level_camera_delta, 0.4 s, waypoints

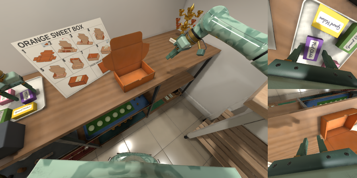R 211 308 458, -43 88 21, -77 -24 -59, 31. L -591 408 261, -1 100 0, -73 0 -69, 69. Base. Head 2 54. Camera 445, 0 81 59, 100 0 0

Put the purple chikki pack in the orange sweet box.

R500500500 L499509499501500500478 E500500
